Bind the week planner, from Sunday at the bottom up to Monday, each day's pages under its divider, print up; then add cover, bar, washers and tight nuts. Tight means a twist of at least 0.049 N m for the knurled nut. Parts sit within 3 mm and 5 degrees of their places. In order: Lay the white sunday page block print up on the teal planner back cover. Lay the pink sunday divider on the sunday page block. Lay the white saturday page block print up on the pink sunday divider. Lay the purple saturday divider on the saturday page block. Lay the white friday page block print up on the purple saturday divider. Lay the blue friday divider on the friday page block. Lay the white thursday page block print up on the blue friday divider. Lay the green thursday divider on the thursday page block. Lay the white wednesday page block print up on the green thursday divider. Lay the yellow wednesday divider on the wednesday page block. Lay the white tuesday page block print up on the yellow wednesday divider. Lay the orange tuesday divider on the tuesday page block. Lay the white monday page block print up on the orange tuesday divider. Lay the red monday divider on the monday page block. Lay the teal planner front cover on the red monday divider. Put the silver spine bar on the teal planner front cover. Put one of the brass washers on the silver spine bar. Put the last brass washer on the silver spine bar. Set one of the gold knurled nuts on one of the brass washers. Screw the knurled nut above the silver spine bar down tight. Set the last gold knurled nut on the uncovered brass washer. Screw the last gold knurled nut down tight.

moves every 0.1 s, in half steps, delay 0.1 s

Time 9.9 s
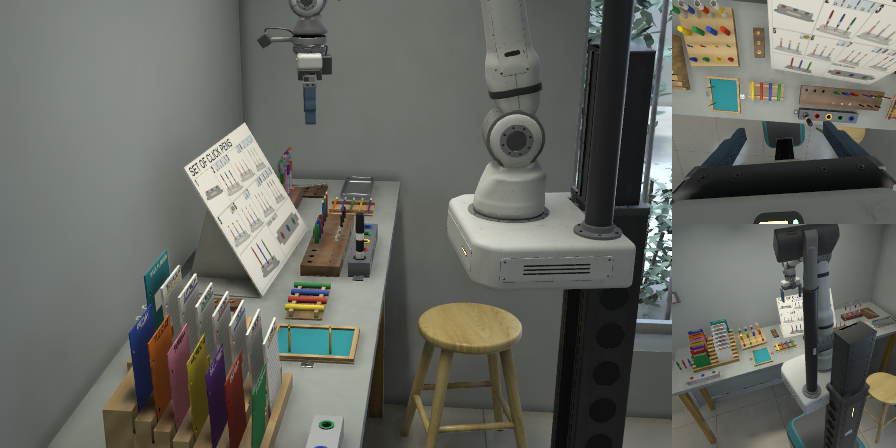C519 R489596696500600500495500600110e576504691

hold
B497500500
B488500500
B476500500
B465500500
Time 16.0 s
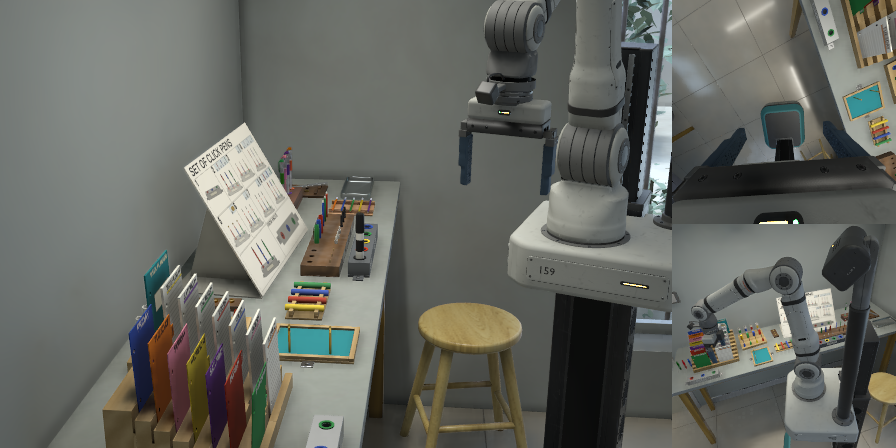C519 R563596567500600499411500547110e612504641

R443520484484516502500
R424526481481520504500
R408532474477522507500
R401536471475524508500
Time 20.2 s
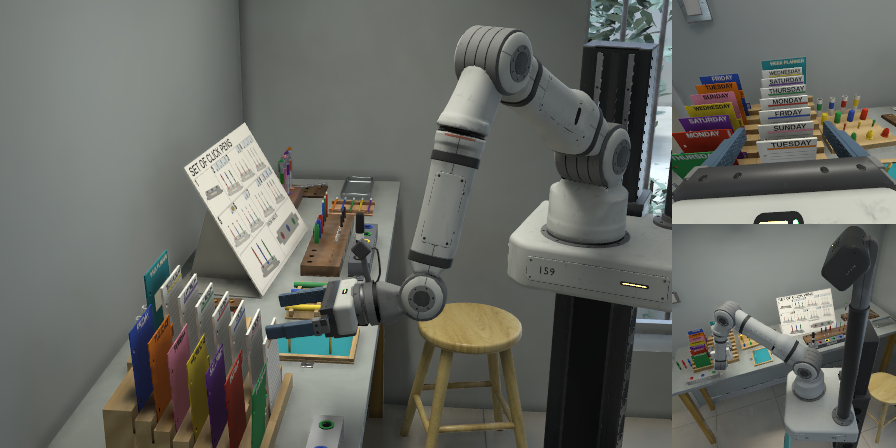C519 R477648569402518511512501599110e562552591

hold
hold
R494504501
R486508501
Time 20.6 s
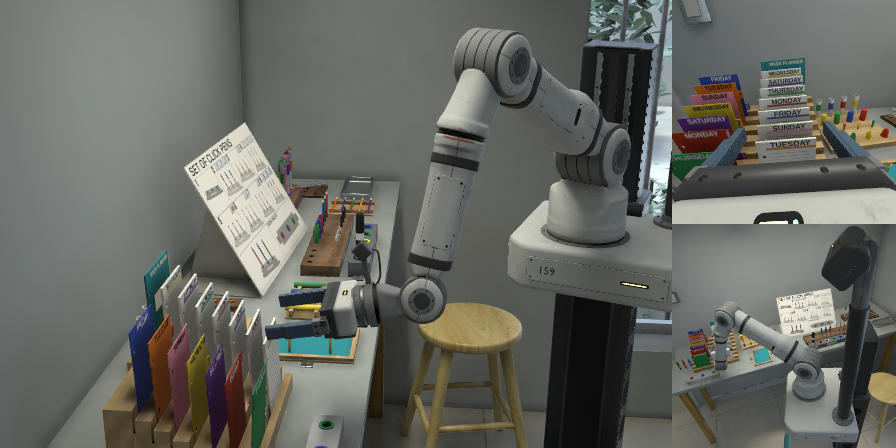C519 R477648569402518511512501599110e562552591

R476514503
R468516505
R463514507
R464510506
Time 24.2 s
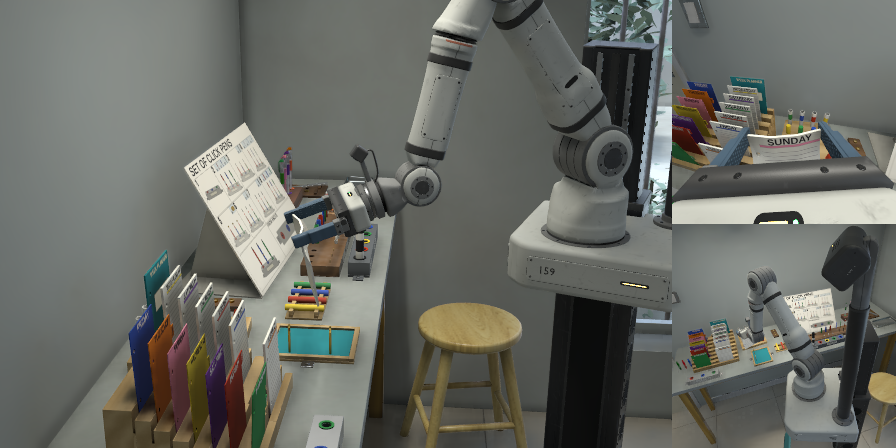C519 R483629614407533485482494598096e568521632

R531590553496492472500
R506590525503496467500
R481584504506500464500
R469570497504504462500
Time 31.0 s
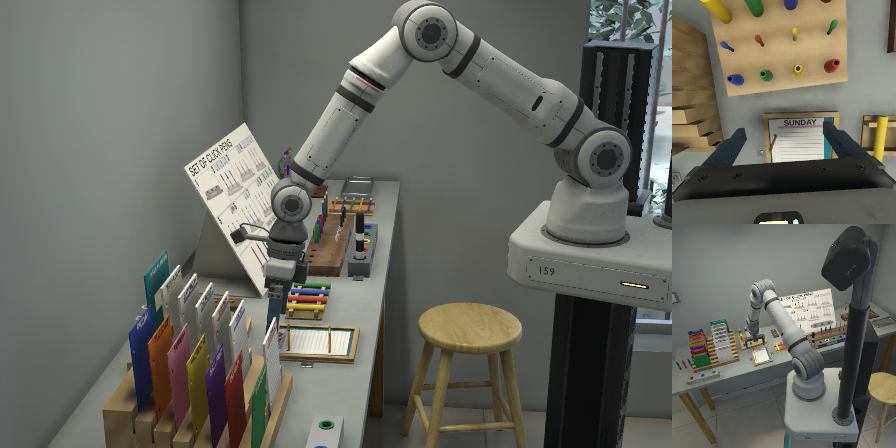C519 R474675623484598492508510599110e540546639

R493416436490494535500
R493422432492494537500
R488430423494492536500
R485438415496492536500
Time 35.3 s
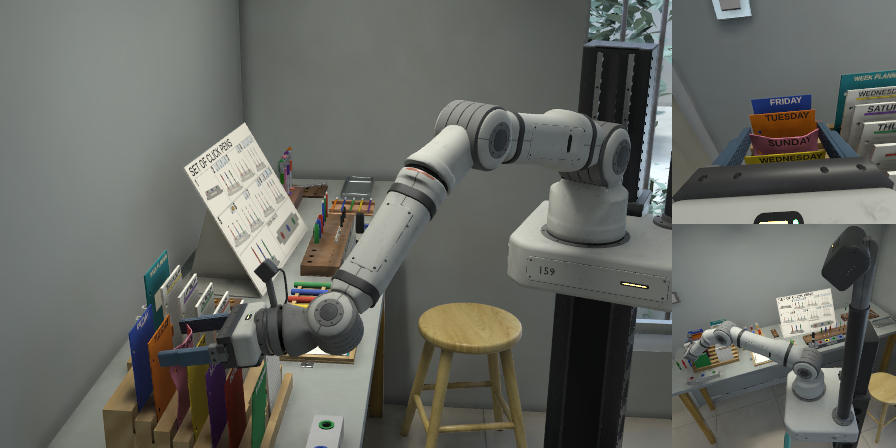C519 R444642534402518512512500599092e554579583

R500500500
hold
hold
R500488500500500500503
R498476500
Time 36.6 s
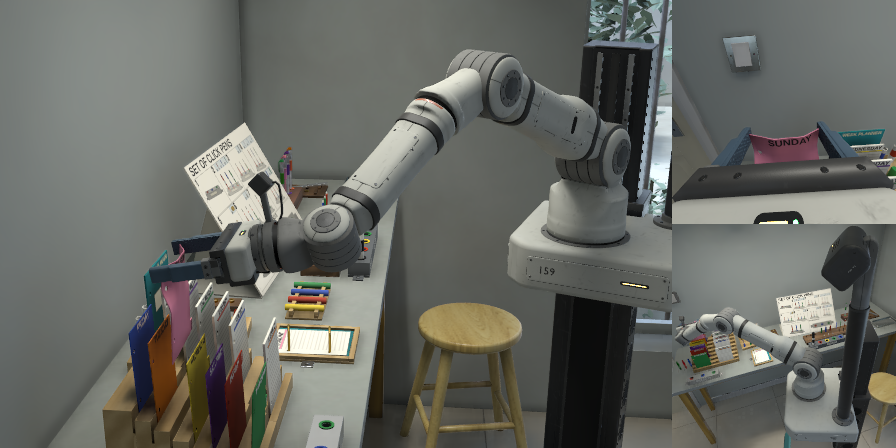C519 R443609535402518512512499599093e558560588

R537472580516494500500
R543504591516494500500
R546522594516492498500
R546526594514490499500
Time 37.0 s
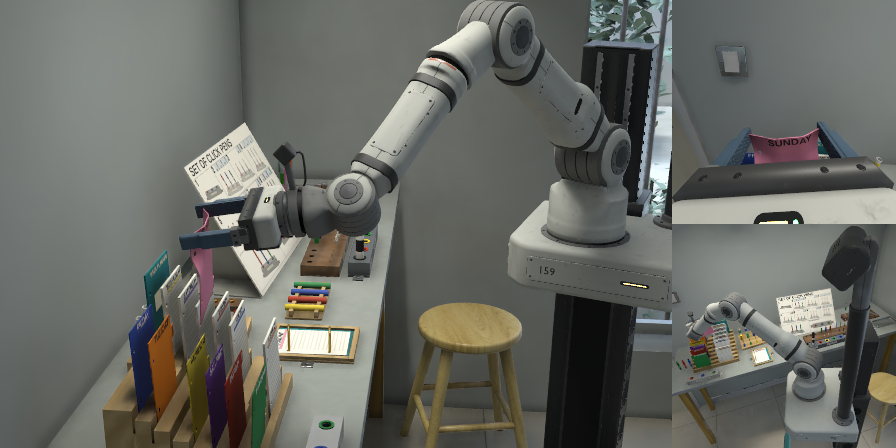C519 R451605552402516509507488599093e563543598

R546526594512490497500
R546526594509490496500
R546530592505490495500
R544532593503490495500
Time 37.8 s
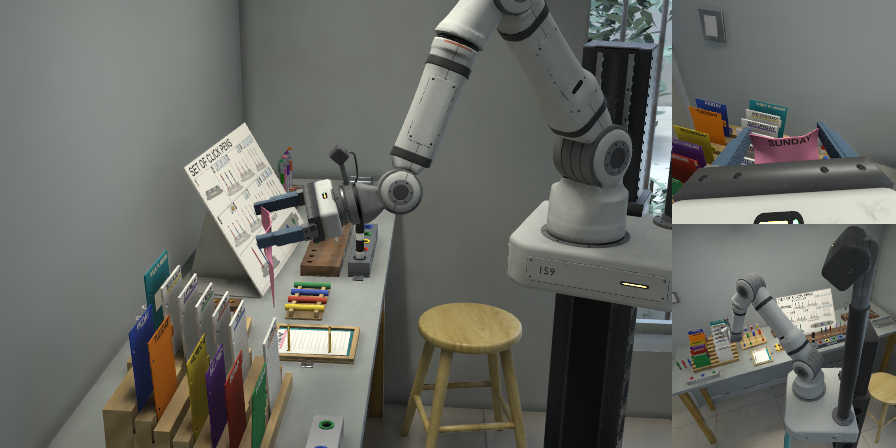C519 R471618591403523493488479597093e568525620

R542550585491490486500
R544554582488492482500
R544556582485492481500
R543558580485494479500
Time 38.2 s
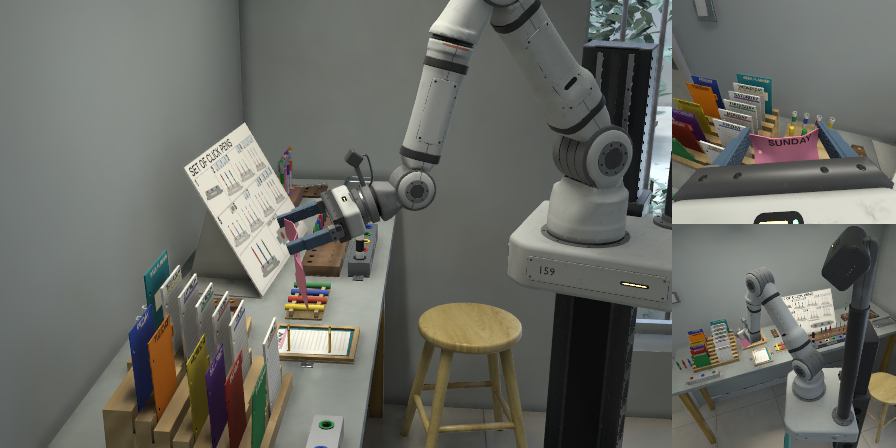C519 R480629609407533483479489597093e566522630

R537574563490498474500
R528588541495500470500
R499588515503500467500
R473576498506502466500
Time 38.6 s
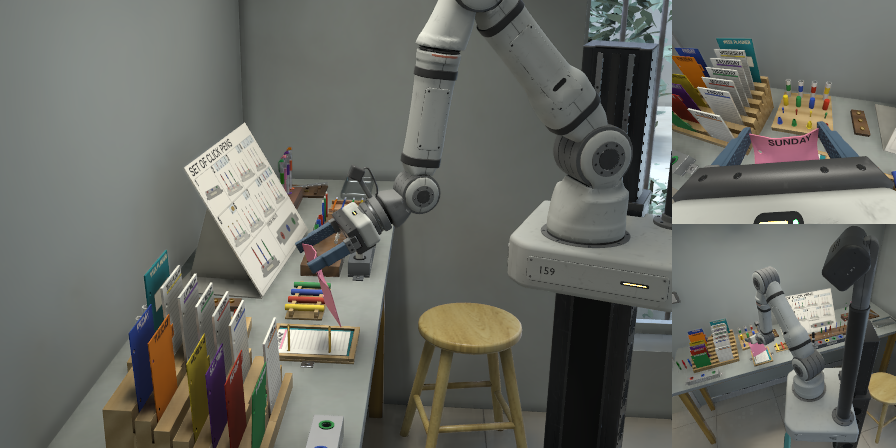C519 R487646621416549479476500597093e560525639

R464560496502506465500
R470546503498510464500
R480532513494516466500
R488524517491520469500
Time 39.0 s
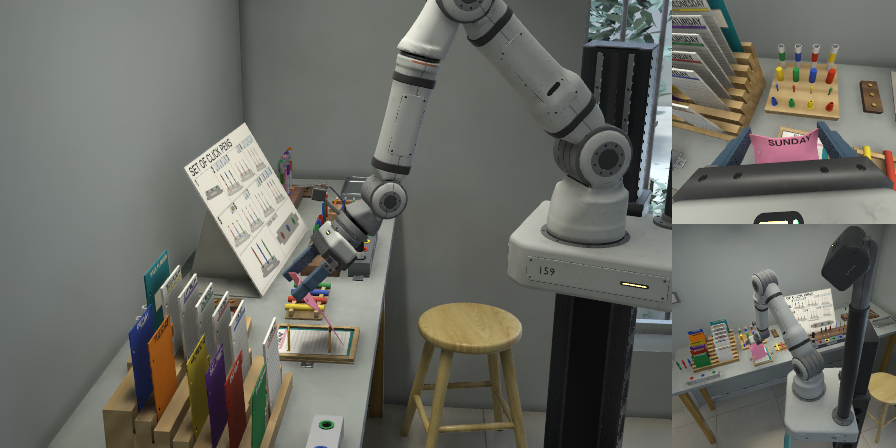C519 R480658621430570484482505598093e554530638

R490522519491520469500
R490522519493520469500
R494522520493522471500
R500522518494524473500
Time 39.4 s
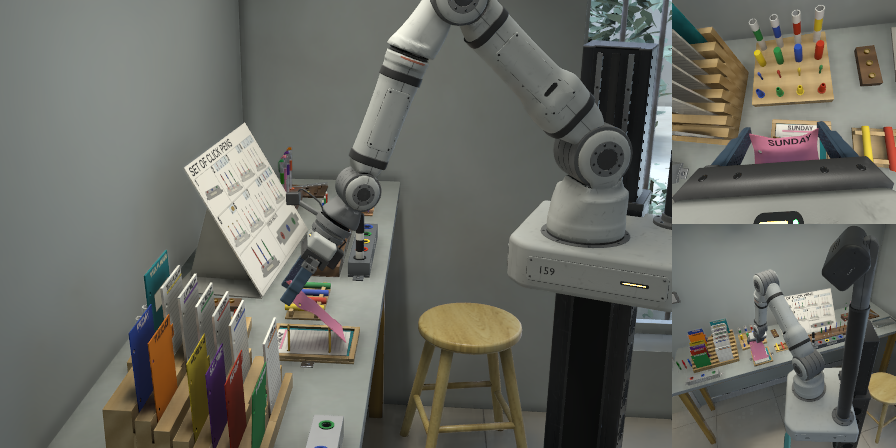C519 R478663625446583488500514599093e553531640

R502522518496524472500
R502522518497524470500
R504520518499524469500
R506520517500524471500
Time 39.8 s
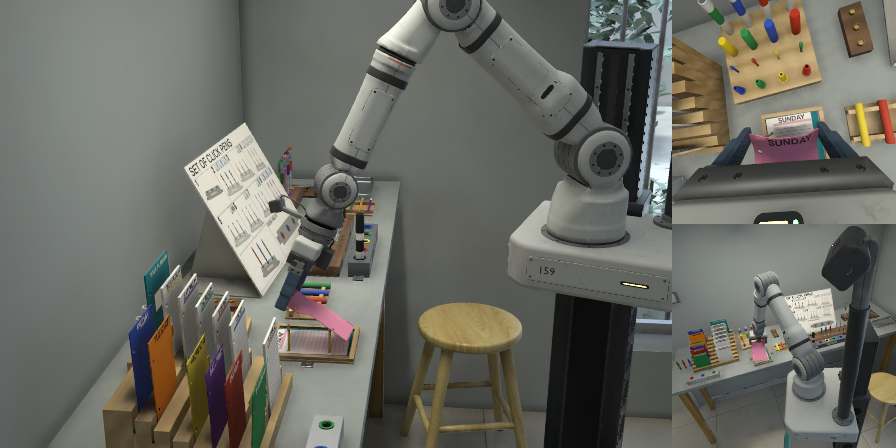C519 R479668629463593494521515597093e550534641

R508518517502524471500
R509516514503522470500
R509514512504520474500
R509512510505516478500
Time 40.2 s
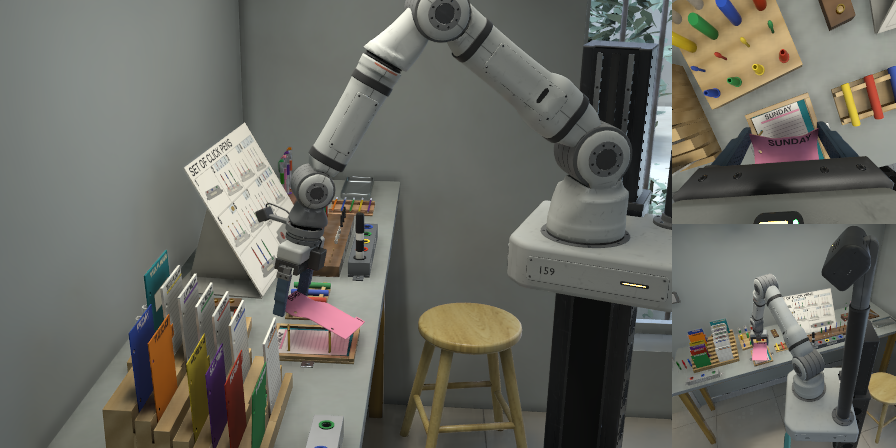C519 R481672632483599500539507592093e546538642

R506508509505512485500
R503506505502508491500
hold
hold
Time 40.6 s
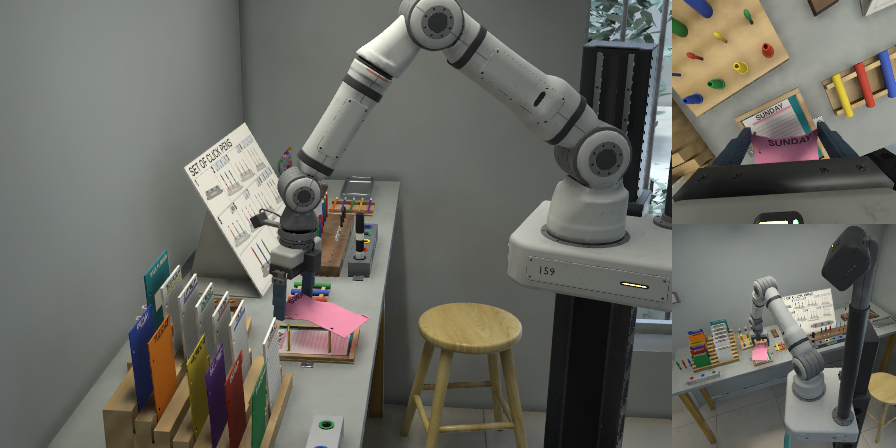C519 R482674634493600503547500588093e543541641

hold
R497500497498496500500
R492502492498490500500
R485504487496482499500
R481504482492476500500
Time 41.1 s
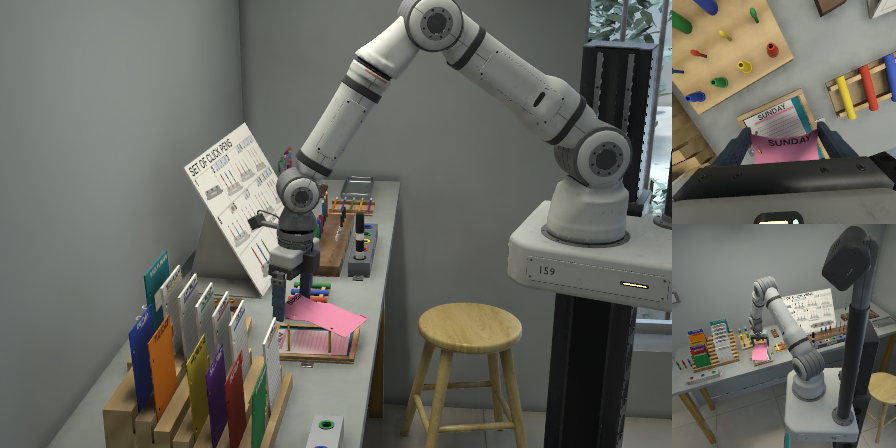C519 R481674633493600502542501591093e542542641

R479506482492472500500
R479506482492474500500
R484504485494480499500
R490502490496486499500
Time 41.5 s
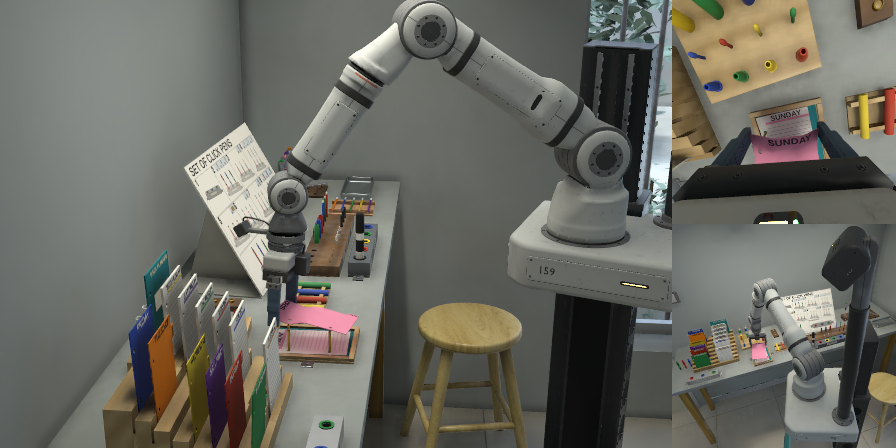C519 R476675629494600494525507597093e540545641

R497506495497490495500
R498510498495490489500
R498514498497492486500
R498514498497492486500
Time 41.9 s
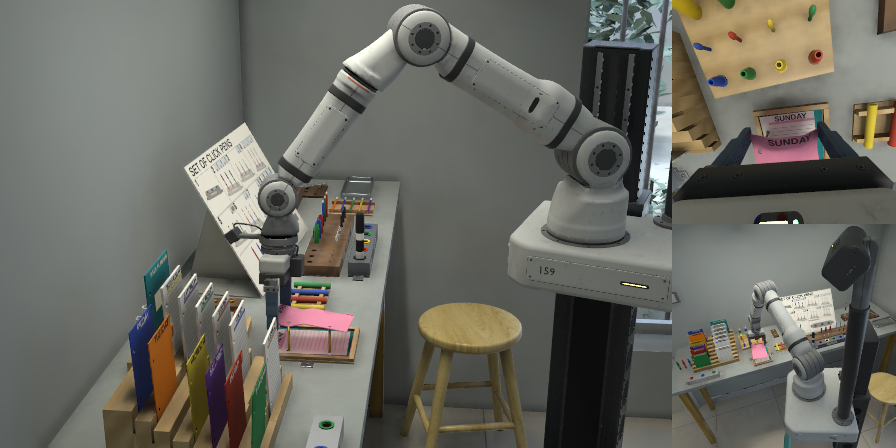C519 R475677628500600491517509598093e538548642

R498510498499492494500
R498506500500492500500
R498502498501492504500
R498502498501492506500
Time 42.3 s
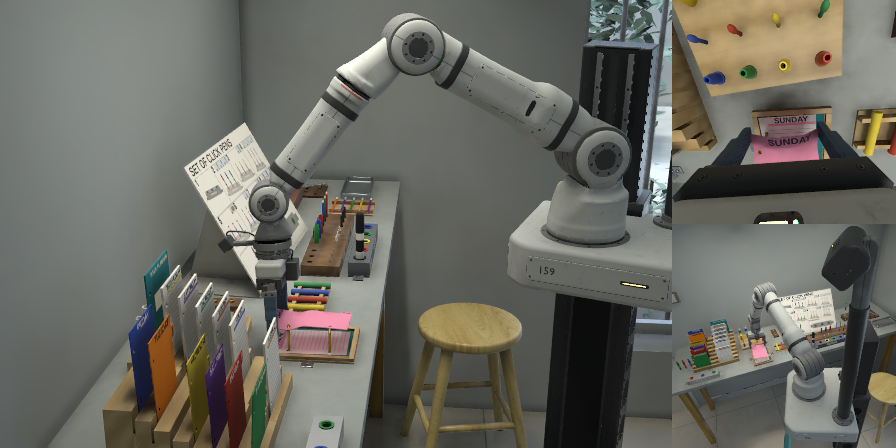C519 R475679628505599491511509599093e535552642

R498504500502496508500
R500508500502502508500
R500512500501504504500
R502514502500504502500
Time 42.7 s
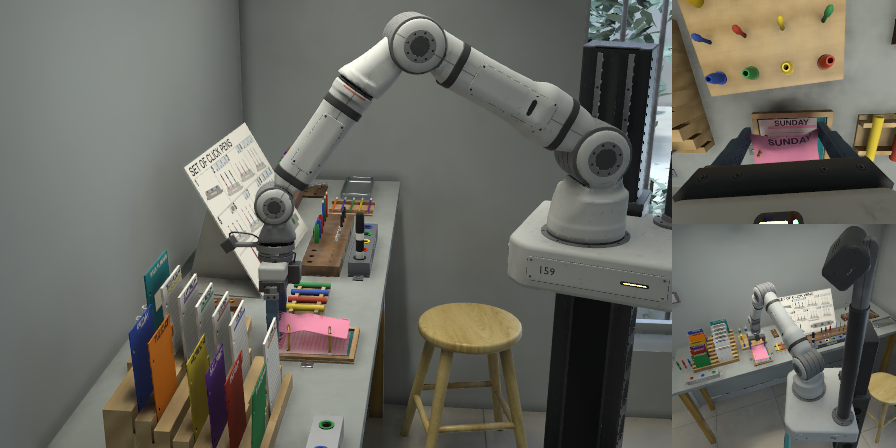C519 R475680627500600492509508599093e536551641

R500516502
R500518500500498500500
R498516498
R500512498
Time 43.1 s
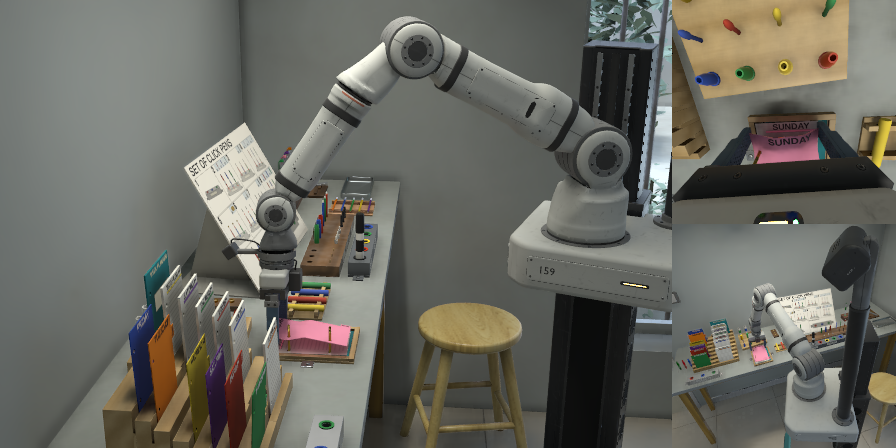C519 R475684628499600492510508599093e535553641

hold
R500500500
hold
hold
R500500500500498500517
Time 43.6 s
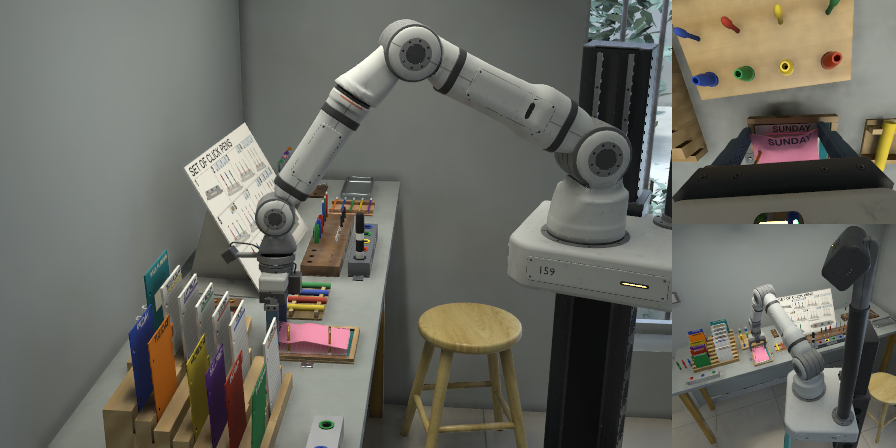C519 R474685627499600492510508599093e534555641

hold
hold
hold
hold
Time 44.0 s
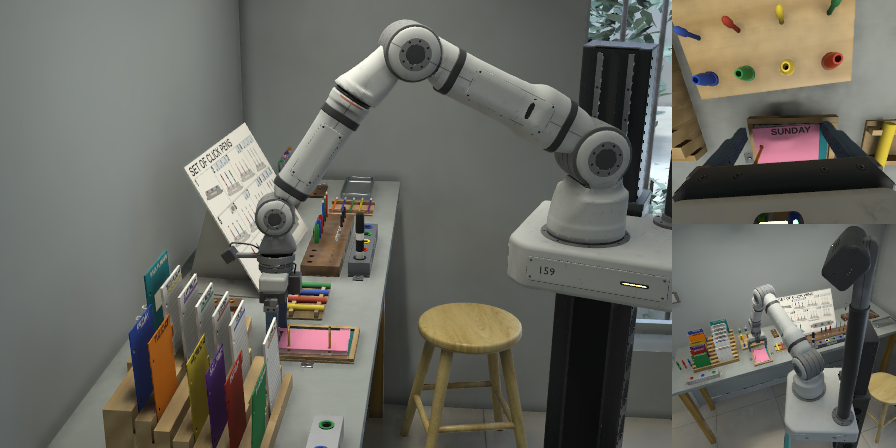C519 R474685627500600492509508599110e534555641

hold
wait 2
R501498504
R501494504
R500488500498502502500
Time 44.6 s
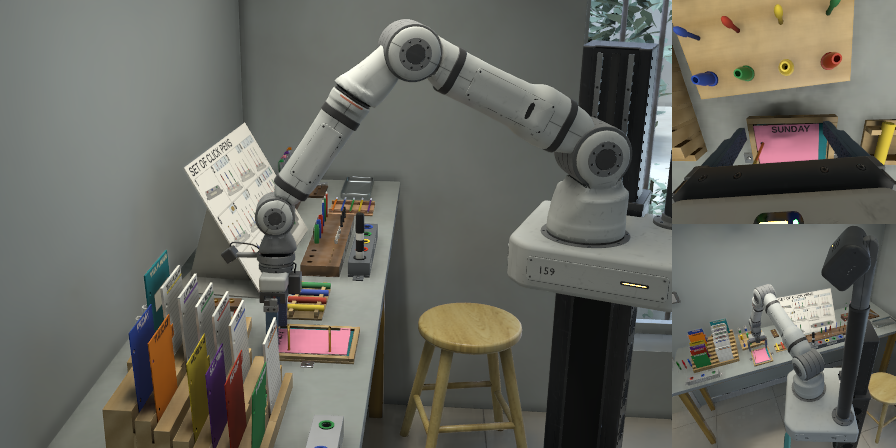C519 R474685628500600492509508599110e534554641

R499480494497502507500
R495462489495500515500
R492442481495500522500
R490426474494500528500
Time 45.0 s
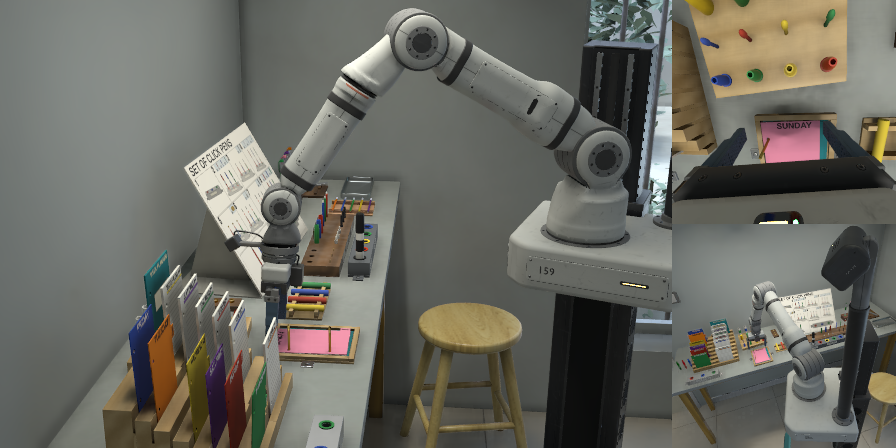C519 R474678626492599490509511599110e537550641

R488420468493500532500
R486420464494500536500
R483424463496502536500
R481432455498500535500
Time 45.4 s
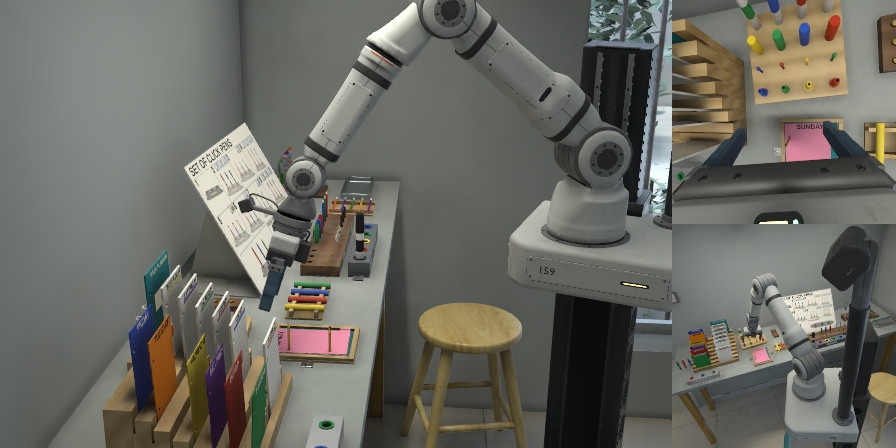C519 R471662619467593486505517598110e547536640

R481440451498500535500
R479446445498498535500
R476450442500498537500
R475456438502500536500
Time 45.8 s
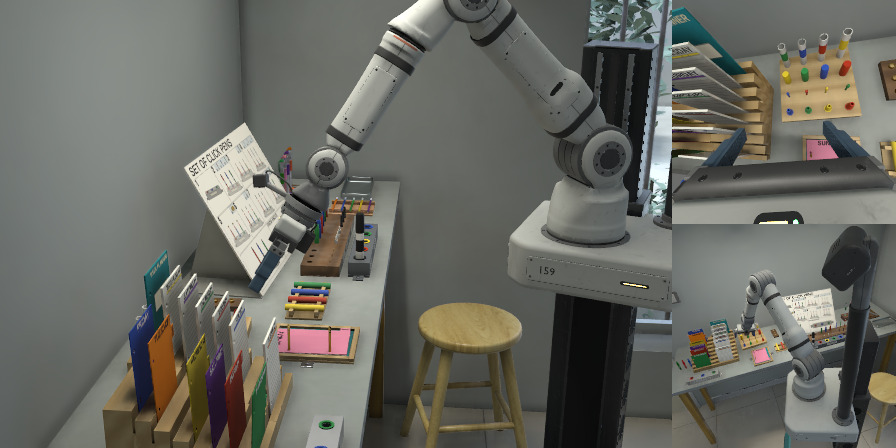C519 R467649608444582485500519598110e556529635

R475462436504502536500
R473466436506502536500
R474466438506502536500
R474470442506504536500
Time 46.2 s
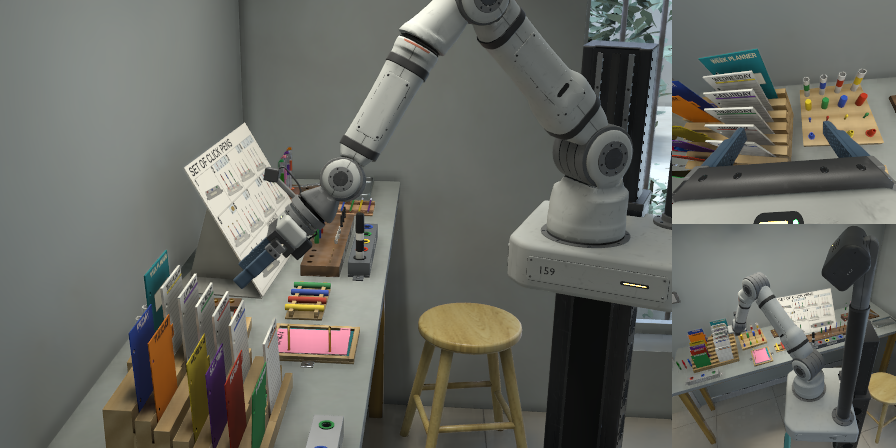C519 R461641595425565488497515599110e558529627

R475474444508508535500
R476480448510510535500
R476482450510510533500
R477484454510512533500
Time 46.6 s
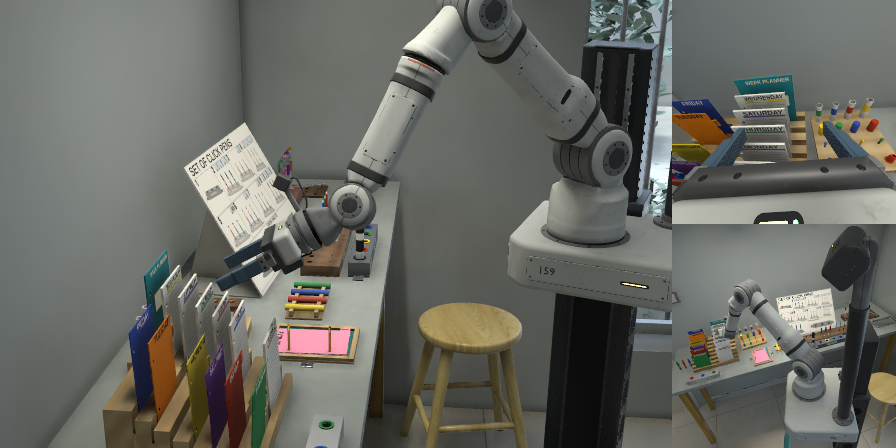C519 R456636583410544496500508600110e558535616

R478488458509514531500
R484492465508514527500
R487494472507512523500
R492494481506508517500
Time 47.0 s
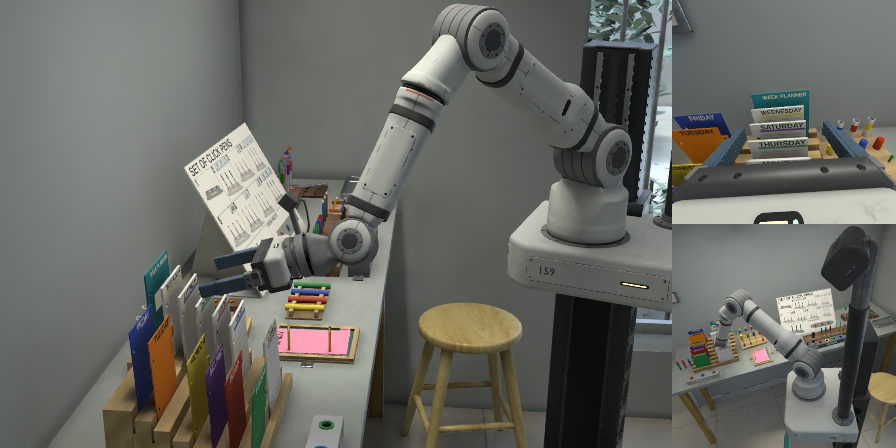C519 R452634575403524508509502600110e555545606

R493498489502506510500
hold
R500498498
hold
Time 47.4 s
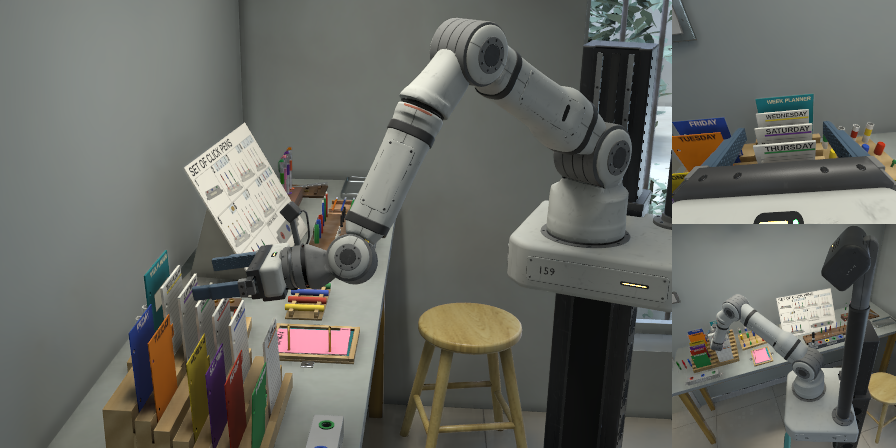C519 R450633573402518512513501599110e554550602

hold
R494508499
R488518501
R476522501
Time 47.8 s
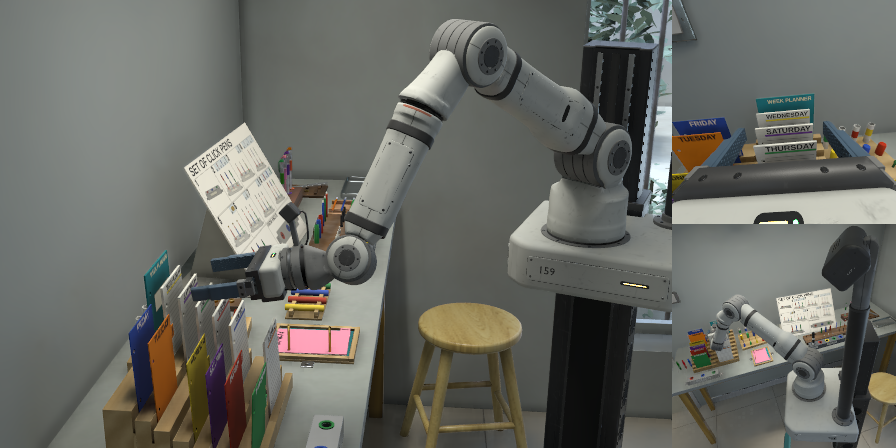C519 R450634572402518512512501599110e554550601

R466518502
R466512504
R472508504
R486502503
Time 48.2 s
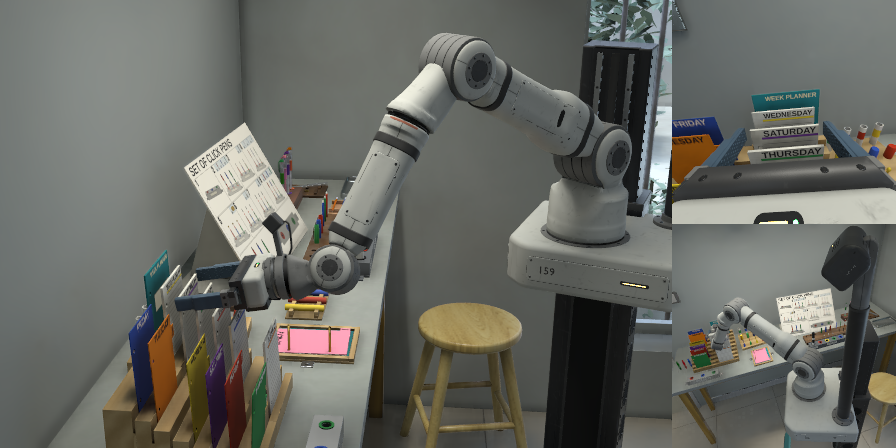C519 R443638573402518512512501599110e550556601

hold
hold
R500500500500500500485
hold
hold
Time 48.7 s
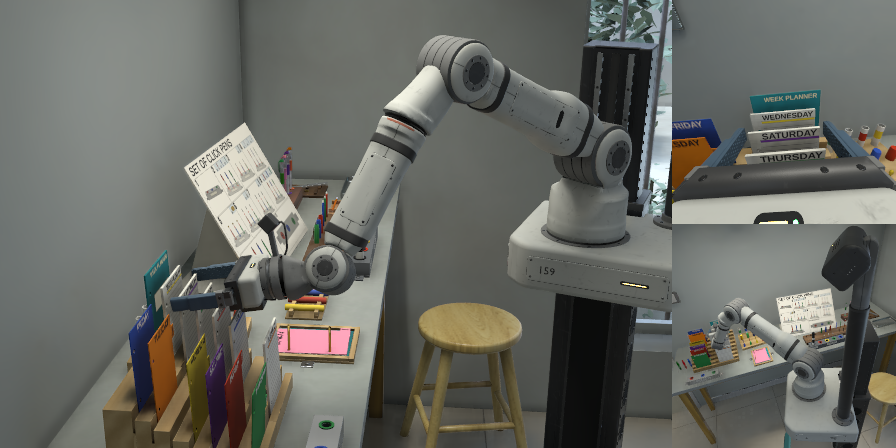C519 R442638573402518512512501599110e549557602

hold
hold
hold
R500498500500500500497
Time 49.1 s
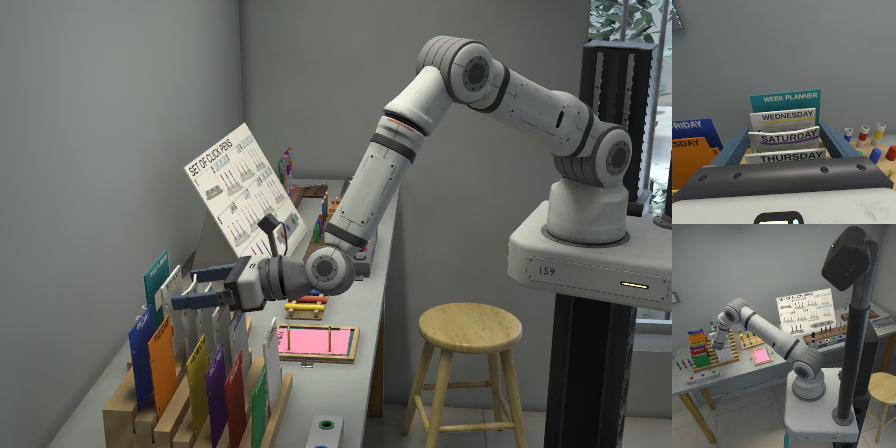C519 R442638573402518512512501599096e549557602

hold
hold
hold
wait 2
R500488500
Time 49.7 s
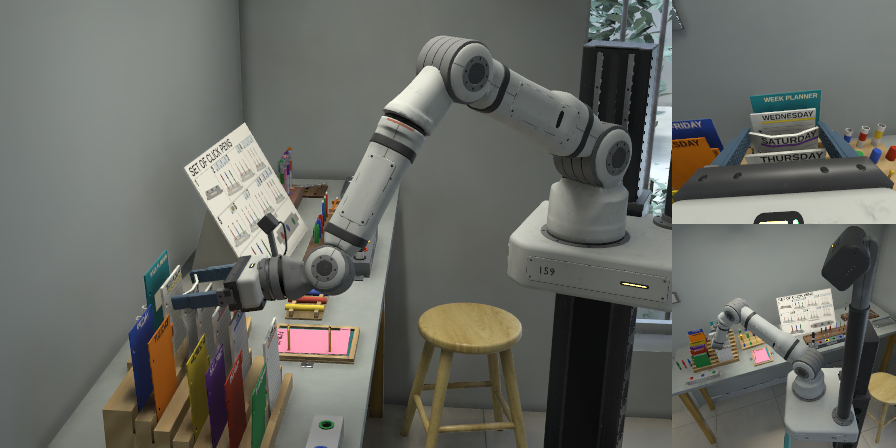C519 R442638573402518512512501599094e549557602

R500476500
R500456502
R498440502
R497418503
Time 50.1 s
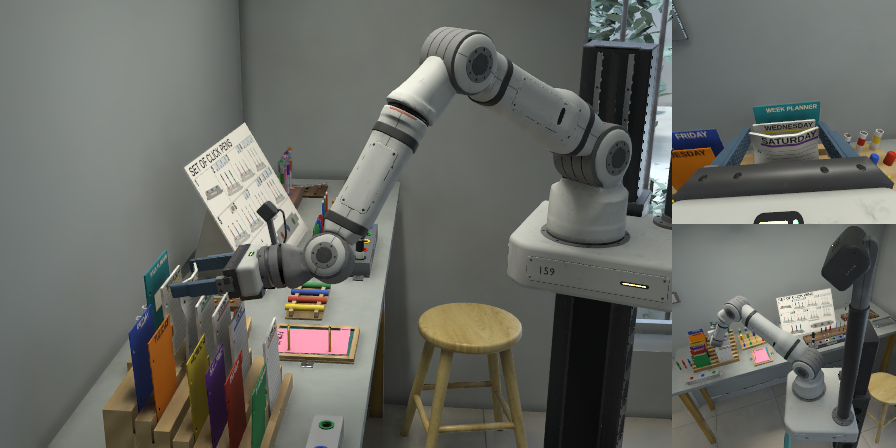C519 R442631573402518512512501599094e550553603

R496404501502502500500
R496394501
R498392502
R507394513500498500500
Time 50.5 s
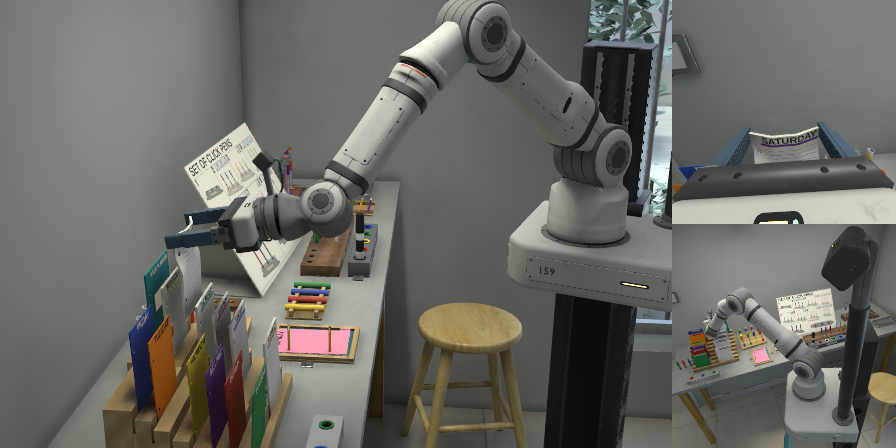C519 R441611573402518513513500599094e556542607

R518406527502496502500
R542438548507494503500
R561474568511492502500
R571496576510490500500
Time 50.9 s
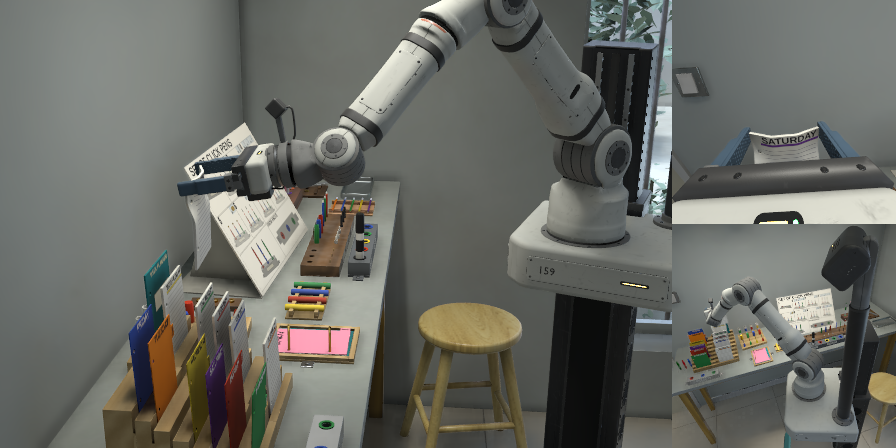C519 R447594581402517510509496599094e565529615

R573506578508488500500
R571514578508488500500
R571524576506488499500
R568540571505488495500
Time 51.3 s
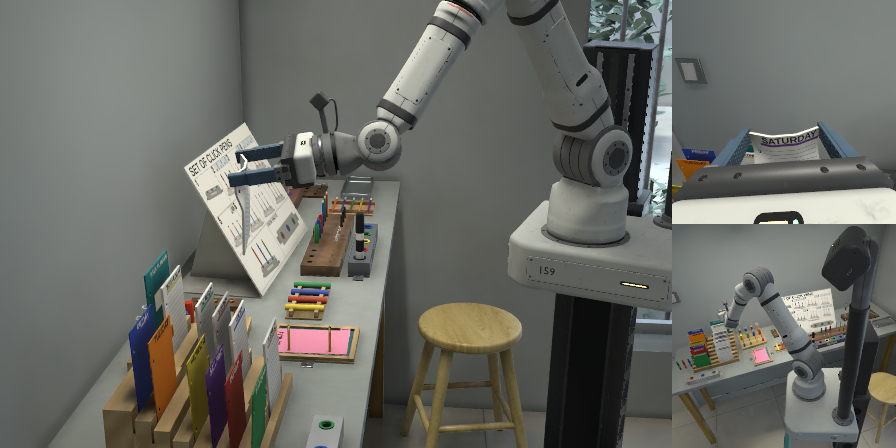C519 R463596597401516502501490599094e575518627

R564556565502486491500
R556570557500486490500
R549582550499486486500
R542592542498486482500
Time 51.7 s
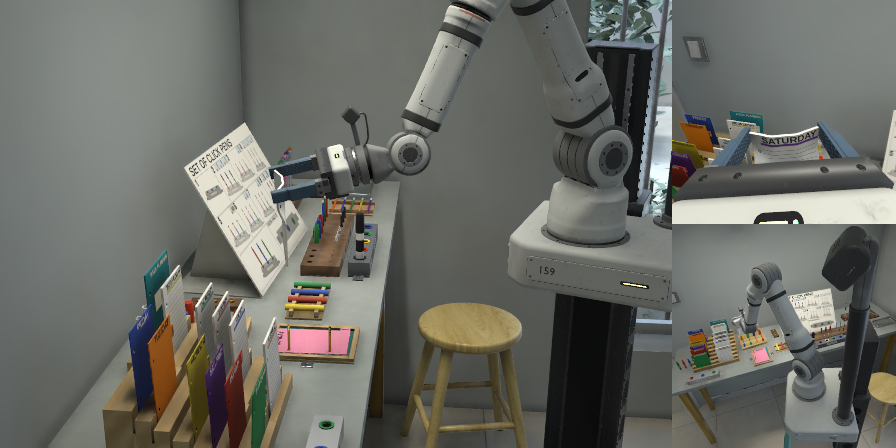C519 R476608611403523492489489599094e577515634

R539598536496486481500
R536602533493488479500
R534602531491490478500
R530604524494494475500
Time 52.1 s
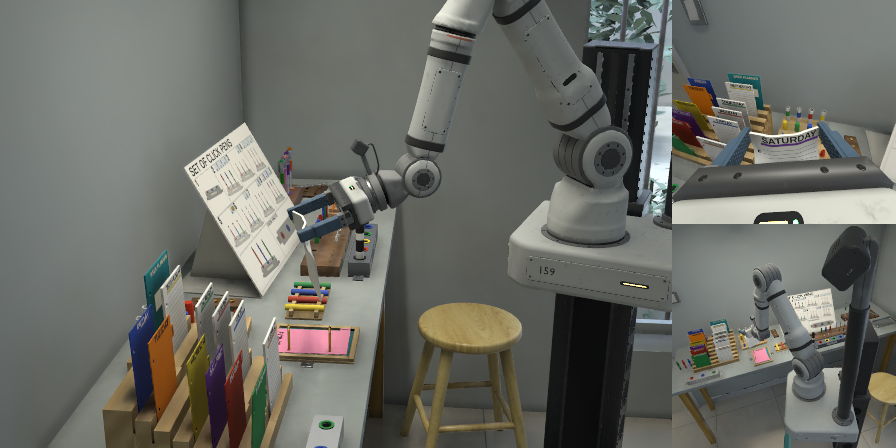C519 R484630618408536482479496598094e568519638

R522602515501498469500
R495590503505500466500
R470574495506500464500
R463558498502506465500
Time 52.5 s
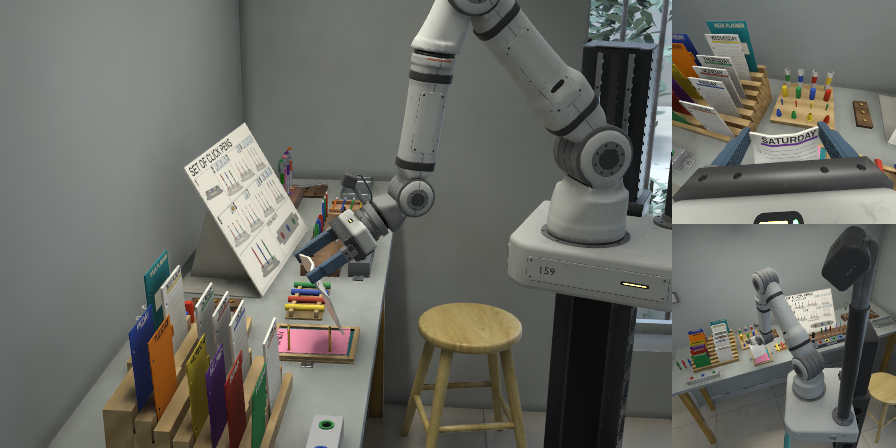C519 R486650621419555480477501597094e558527638

R471542507496512466500
R483530514492516467500
R488524517493518469500
R489522517493520469500
